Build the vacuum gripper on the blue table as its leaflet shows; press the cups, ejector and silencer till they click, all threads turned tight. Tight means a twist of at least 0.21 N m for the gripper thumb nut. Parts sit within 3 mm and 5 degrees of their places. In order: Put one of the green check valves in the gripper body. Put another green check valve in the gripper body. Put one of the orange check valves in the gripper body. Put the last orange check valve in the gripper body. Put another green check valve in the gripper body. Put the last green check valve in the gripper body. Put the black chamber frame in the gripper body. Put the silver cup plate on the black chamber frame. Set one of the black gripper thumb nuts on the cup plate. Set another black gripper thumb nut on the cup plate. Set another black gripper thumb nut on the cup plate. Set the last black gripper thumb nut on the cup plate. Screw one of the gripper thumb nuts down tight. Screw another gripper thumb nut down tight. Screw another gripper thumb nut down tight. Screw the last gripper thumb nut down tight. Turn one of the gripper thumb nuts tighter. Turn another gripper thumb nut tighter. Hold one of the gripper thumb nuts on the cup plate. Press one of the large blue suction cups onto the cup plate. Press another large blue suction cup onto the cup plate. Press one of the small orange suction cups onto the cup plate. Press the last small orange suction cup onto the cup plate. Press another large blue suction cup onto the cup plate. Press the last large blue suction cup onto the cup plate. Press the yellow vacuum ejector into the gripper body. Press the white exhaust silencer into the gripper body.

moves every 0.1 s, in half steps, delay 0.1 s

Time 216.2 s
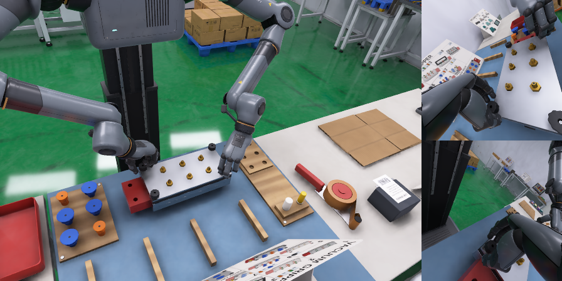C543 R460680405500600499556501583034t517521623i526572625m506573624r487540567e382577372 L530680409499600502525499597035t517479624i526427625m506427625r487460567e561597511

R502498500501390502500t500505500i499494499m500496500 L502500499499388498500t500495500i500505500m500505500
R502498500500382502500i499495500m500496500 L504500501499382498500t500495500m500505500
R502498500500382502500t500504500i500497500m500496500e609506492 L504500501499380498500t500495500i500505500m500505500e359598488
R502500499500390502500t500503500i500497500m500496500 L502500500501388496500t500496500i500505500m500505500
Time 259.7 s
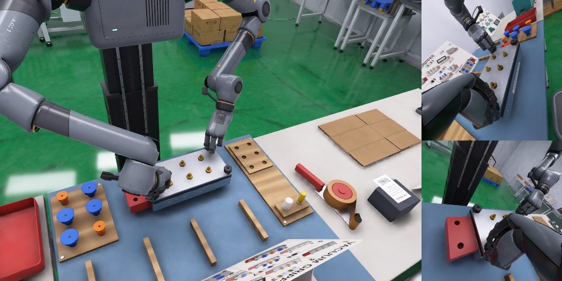C543 R473680379499600500551501586018t517529623i525563624m506564624r487541558e389586373 L518680436500600500544500590017t517471623i525437625m506436624r487459558e561586525

R500502500500586498500t506542478i498478491m500478489 L502500500500572500500t506458478i498524490m500520490r500499499e560442409
R502502500500580500500r500501499e439508525 L504500501502568500500r500499499e547452412
R502502499500576500500e437538543 L504500501502566500500m500521489r500499499
R502500500500576498500 L502500500502568500500i498525489
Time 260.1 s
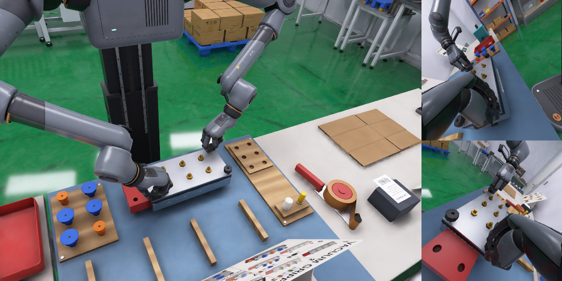C543 R473680380499600501592501539017t514530622i525563624m506564624r486542557e376587378 L518680436501600500583499555017t517470623i525436625m506436624r486458557e571575507

R504500501499578498500 L502500500502570500500
R506500499498582500500 L504500501502574500500
R504500499498568500500 L502498500502558500500
R503500497498536500500t511542478 L501498502500528500500
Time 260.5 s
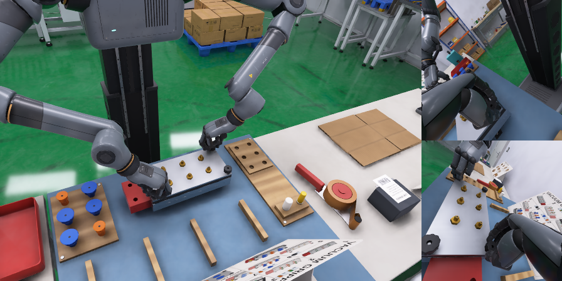C543 R473680380500600501599500483017t513530622i525562624m506565624r486542556e366605397 L518680436500600500600500508017t517470623i525437625m506436624r486457556e572577496

L501498502500508500500
hold
hold
hold
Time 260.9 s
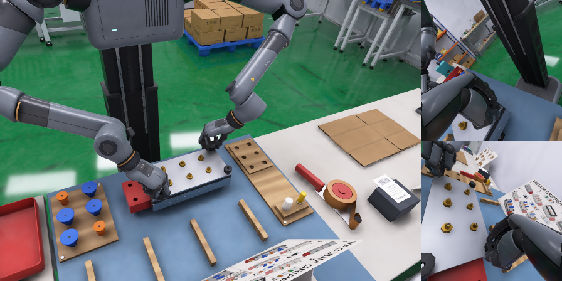C543 R474681380500600501597500474017t514529623i525562624m506564624r486542556e366606399 L518680436500600500600500501017t517470623i525437625m506436624r486457556e572577495

hold
R500500498 L500498500
hold
L500498500500502498500
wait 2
R502500499500548500500t511542478 L501500502500540500500
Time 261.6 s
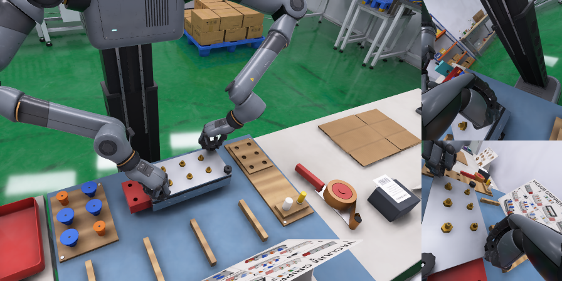C543 R473680380500600500597500474017t514529623i525562624m506564624r486542556e366606399 L518680436500600500600500500017t517470623i525437625m506436624r486457556e572577495

R503500497500588500500 L502500500500574498500
R501500496500570500500 L502498500500558498500
R500500498 Lt504465483i498522491m500518490
Lt502469487i498519493m500516492
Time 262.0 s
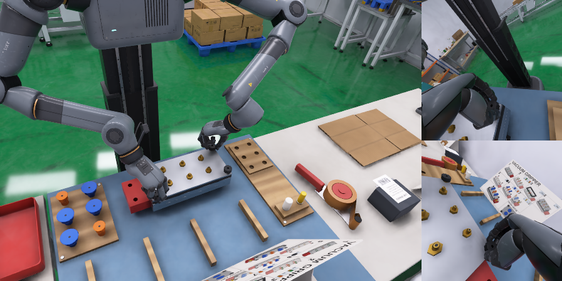C543 R474681380501600501577500436017t515529623i525562624m506564624r486542556e368618415 L518680435500600500594500465017t518470623i525437625m506437624r486457556e571581488

Lt503465484i498522491m500518491
Lt504461481i498524490m500520490
Lt504459479i498525489m500521489
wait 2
R501500496500550502500 L501500502500534500500
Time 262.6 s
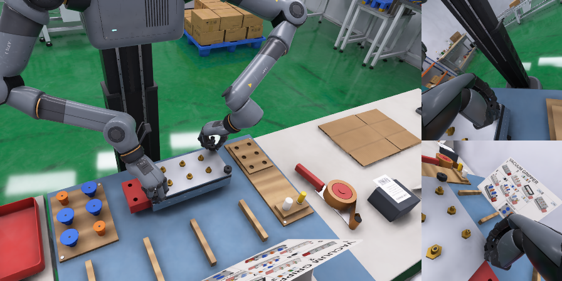C543 R474681380501600500577500436017t515529623i525562624m506564624r486542556e368618415 L518680435500600500594500465017t518470623i525437625m506437624r486457556e571580488

R501500496500590500500e563560591 L501500502500562500500
R500500498500570500500 L501498502500548498500
R500500498500528502500
Rt513543477 L501500502502504499500
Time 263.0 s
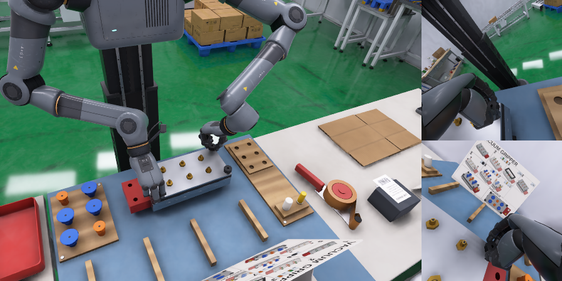C543 R474681380501600500543500410016t513529623i525561624m506564624r486542556e377626428 L518680435500600499579500439017t518470623i525437625m506437624r486457556e570583481

hold
hold
hold
hold
R499500498500520500500t515543477 L501500502500538500500
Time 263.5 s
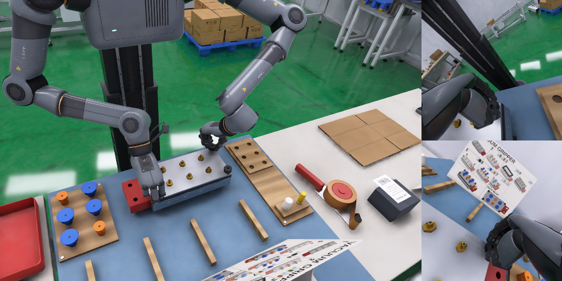C543 R474681380501600500543500410016t513529623i525561624m506563624r486542556e377626428 L518680435500600500579500439017t518470623i525437625m506437624r486457556e570583481

R499500498500538500500 L501500502500570500500
R499500498500530502500 L503498503500554498500t502459478
L503498503500522498500
hold
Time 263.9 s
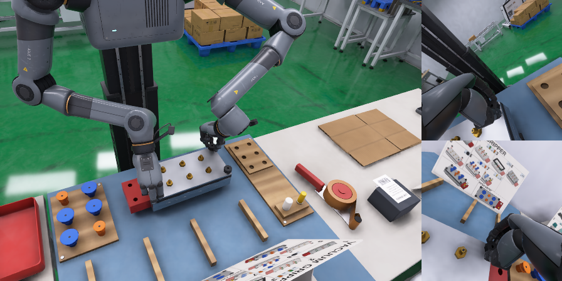C543 R474681380501600500527500404017t515529623i525561624m506563624r486542556e382629432 L518680435500600500555500416016t520470623i525437625m506438624r486457556e568585475

hold
Lt499460479m500519489
hold
hold
L503500503500520498500
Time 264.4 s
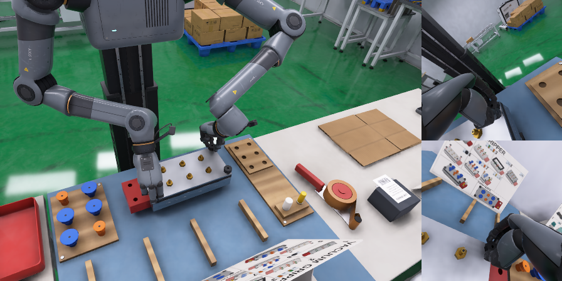C543 R474681380501600500527500404017t515529623i525561624m506563624r486542556e382629432 L518680435500600500554500416016t520470623i525437625m506438624r486457556e568585475

L503500503500538498500
L503498503500530498500
Lt498460479
hold
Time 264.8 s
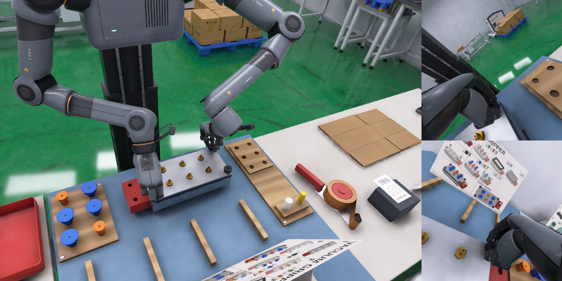C543 R474681380501600500527500404017t515529623i525561624m506563624r486542556e382629432 L518680435500600500539500408016t520470623i525436625m506438624r486457556e567585471

hold
hold
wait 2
L503500503500522500500e497494485
L503500503500538500500t497460479
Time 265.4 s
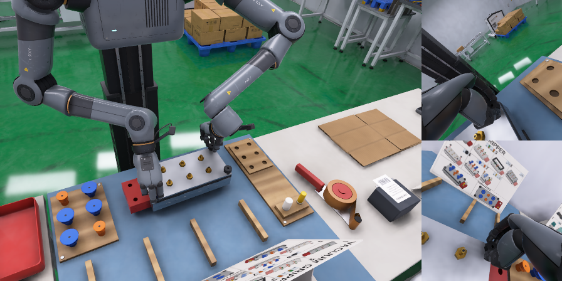C543 R474681380501600500527500404017t515529623i525561624m506563624r486542556e382629432 L518680435500600500538500407016t520470623i525437625m506438624r486457556e567585470

L503498503500530498500
hold
hold
hold
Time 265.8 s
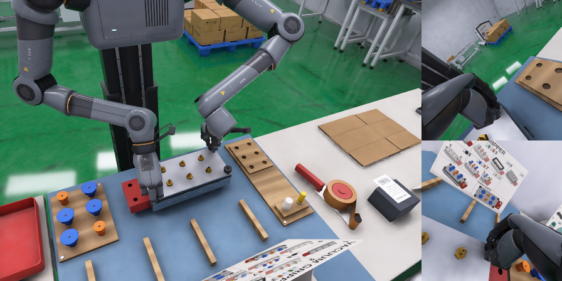C543 R474681380501600500527500404017t515529623i525561624m506563624r486542556e382628432 L518680435500600500523500403017t518470623i525436625m506438624r486457556e566585468

Rt514543476
hold
hold
Rt506524491i499490496m500489495 Lt497478492i499513496m500510496
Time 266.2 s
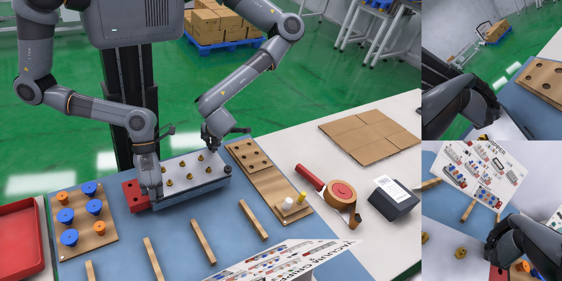C543 R474681380501600500527500404017t518529623i525562624m506563624r486542556e381628432 L518680435500600500523500403017t518470623i525436625m506438624r486457556e566585468

Rt498500500i500499500m500499500 Lt501500500i500501500m500501500
Rt498499500i500501500m500501500 Lt500501500i500499500m500499500
Rt499499500i500502500m500502500 Lt500501500i500498500m500498500
Rt500500499i500502500m500502500 Lt499500500i500498500m500498500
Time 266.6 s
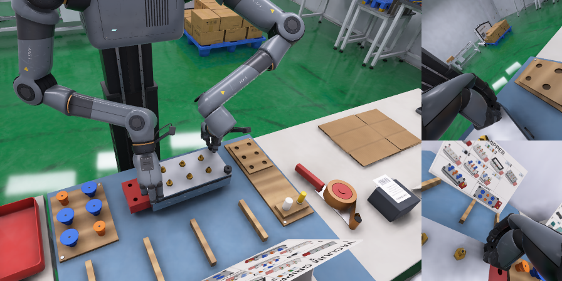C543 R474680379501600500526500403022t516525623i525564624m506565624r486542556e382628432 L518680436500600500522500402022t518474623i525435625m506435625r486457556e566585468

Rt500499499i500502500m500503500 Lt500501499i500497500m500498499
Rt500493500i501509500m500508500r500499504 Lt499507500i501492500m500492500r500501504
Rt501492500i501512500r500498506 Lt499508500m500489500r500501505
Rt501495500i501508500r500497507 Lt499506500m500493500r500501505
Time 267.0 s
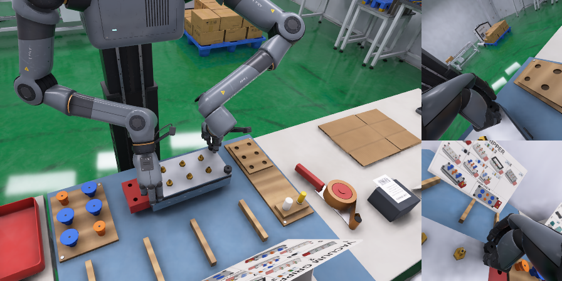C543 R474681379500600500526500403034t516520623i526571624m506572624r487541559e382628432 L519680435500600500521500402034t518479623i526428625m506428624r487458559e566585468

Rt501499500i500502500r500499506 Lt499501500m500498500r500501506
Rr500500504 Lr500501505
Rr500501503 Lr500501504
hold
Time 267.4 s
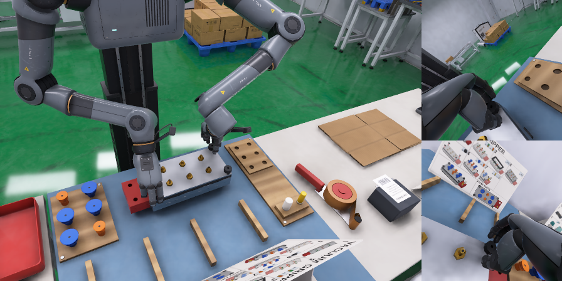C543 R474681380500600500526500403037t517519623i526574624m506573624r487540566e382628432 L519680435500600500522500402037t517480623i526426625m506426624r487460566e566585468

Rr500500501 Lr500500501
L500500500r500500501
L500500500500480500500
L500500500500442500500
L501500502500416500500
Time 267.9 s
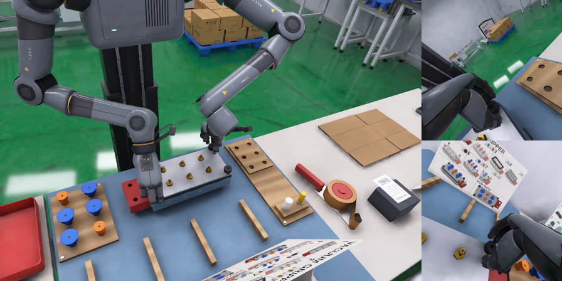C543 R474681379500600500526500403037t517519623i526573624m506573624r487540567e382628432 L518680435501600500540500408037t517480623i526426625m506426624r487460567e567585471

L503500503500408502500
L501500502500406502500
L500500502500406500500e515478567
L500500502500428500500t500496500i499506499m500505500
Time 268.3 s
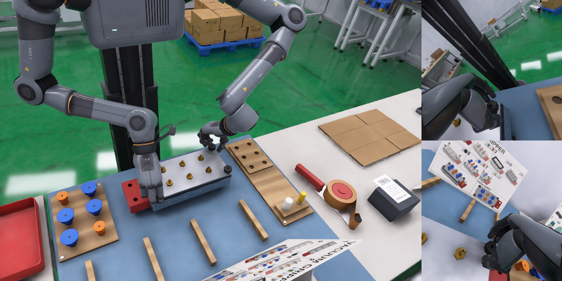C543 R474681380500600500526500403037t517519623i526573624m506573624r487540567e382629432 L519680436501600501589499455037t517480623i526426625m506426624r487460567e571582485

L500498502498464501500
Lm500505500
Lt500497500i500504500m500505500
Lt500497500m500505500
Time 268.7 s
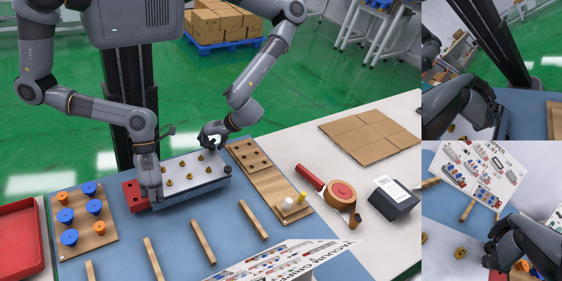C543 R474681380500600500526500403037t517519623i526573624m506573624r487540567e382629432 L519680436500600500595500469027t517476623i525433624m506432625r487460567e572580489

Li500503500m500505500
L500500500t500497500i500504500m500499499
Lt500497500i500504500m500499499
Lt500496500i500499500
Lt501493499i500504499m500506499r500500499
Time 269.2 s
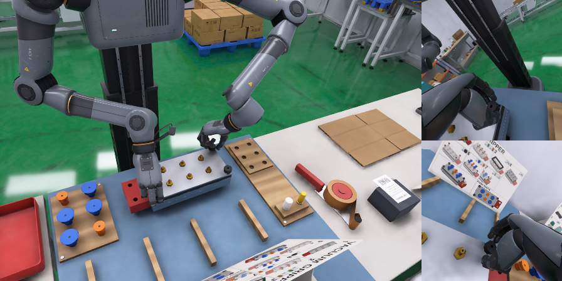C543 R474681380500600500526500403037t517519623i526573624m506573624r487540567e382629432 L519680436500600500595500469022t517473623i525434625m506432624r487460567e572580489

Lt503476492i499513496m500514496r500500497
Lt505461482i498522492m500522491
Lt504466485i499518493m500518492r500500497
Lt503470487i499517494r500500497
Li499516494r500500497
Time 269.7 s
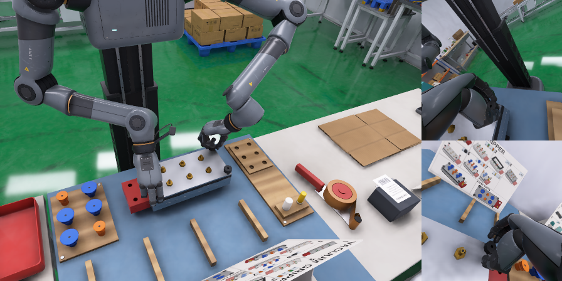C543 R474681380500600500526500403037t517519623i526573624m506573624r487540567e382629432 L519680436500600500595500469017t517470623i525438624m506435624r487460563e572580489

Lr500500497
Lt503466484i499518493m500520491r500500497
L500500498500514500500t505460479i498522491m500523489
L500500498500540498500t505458478i498523490m500524488r500499497
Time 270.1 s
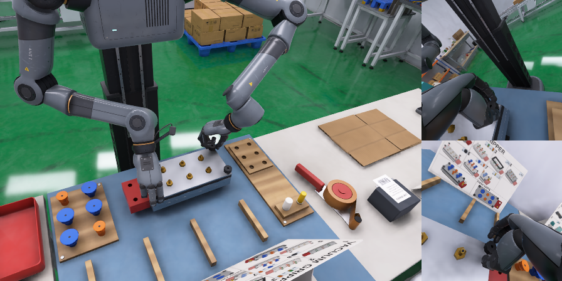C543 R474681380500600500526500403037t517519623i526573624m506573624r487540567e382629432 L519680436500600500594500466017t518469623i525437624m506435624r487460559e571581488

L500500498500544498500
L500500498502526500500t502459478
Lm500523489r500499499
hold
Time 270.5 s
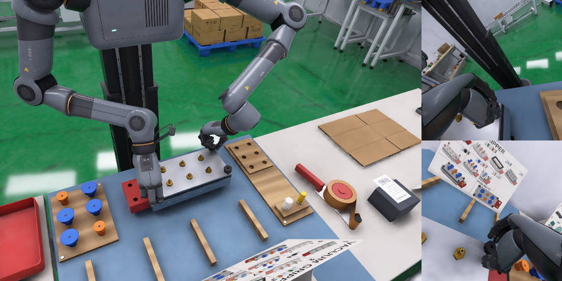C543 R474681379500600500526500403037t517519623i526573624m506573624r487540567e382629432 L518680435500600500585500447016t521469623i525437624m506436624r487458557e571582484

hold
hold
L501500502500502498500
Lt499459478r500499500
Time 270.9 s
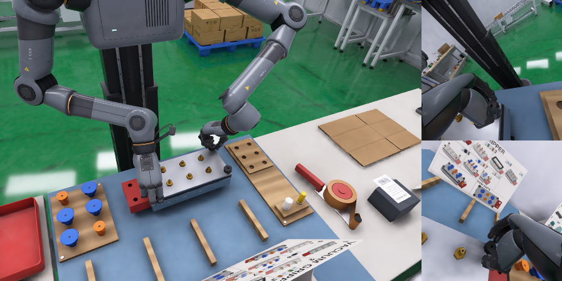C543 R474681380500600500526500403037t517519623i526573624m506573624r487540567e382629432 L518680435500600500585500448016t521469623i525437624m506436624r487458557e571582484

hold
hold
L500500500500536500500
L500500500500566500500
L502500500500552498500
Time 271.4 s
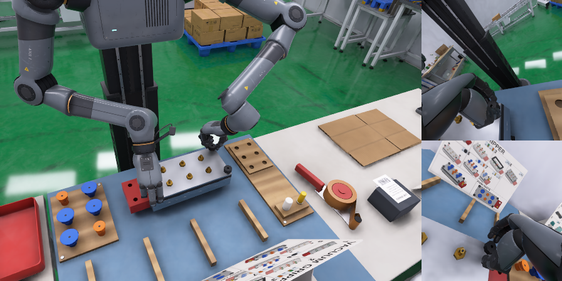C543 R474681380500600500526500403037t517519623i526573624m506573624r487540567e382629432 L518680435500600500576500435016t520470623i525436624m506437624r486457557e569584479

L503500503t498459478m500521489
R503498503 L505500505
hold
hold
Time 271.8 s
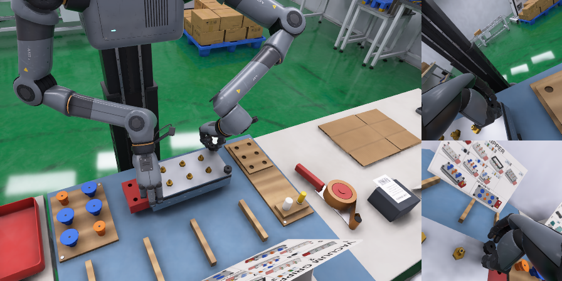C543 R474681379500600500526500403037t517519623i526573624m506573624r487540567e382629432 L518680435500600499566499424016t522469623i525436624m506438624r486457557e569584478

Lt495459478m500520489
hold
hold
L505500505500546500500e492500463
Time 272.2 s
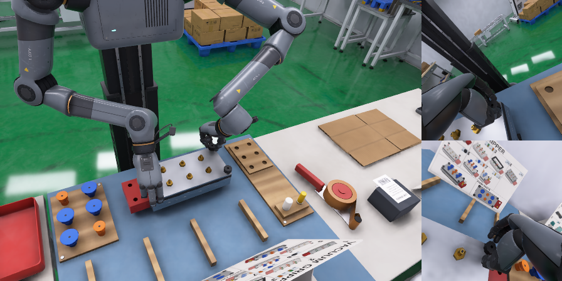C543 R474681379500600500526500403037t517519623i526573624m506573624r487540567e382629432 L518680435500600500566499425016t521469623i525436625m506438624r486457557e569584478

R500500502 L503500503500582500500
L503500503502566499500t495459478
Li499519492m500524488
L494500499
